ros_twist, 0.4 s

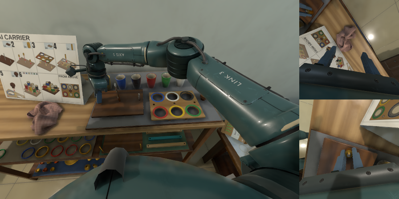R 515 121 845, -8 26 -96, 94 33 1, 18. L 443 367 1036, 12 -6 -99, -48 87 -11, 70. Base. Head -14 46. Camera 107 -20 1211, 68 -17 -72, -25 -97 0

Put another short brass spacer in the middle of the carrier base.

right_twist: {linear: {x: 0.001, y: 0.000, z: 0.011}, angular: {x: -0.01, y: 0.00, z: 0.00}}
right_gripper: {position: 0.031}
left_twist: {linear: {x: 0.000, y: 0.000, z: 0.000}, angular: {x: 0.00, y: 0.00, z: 0.00}}
left_gripper: {position: 0.070}
cmd_vel: {linear: {x: 0.000, y: 0.000}, angular: {z: 0.000}}
head: {pan: 0.00, tilt: 0.00}
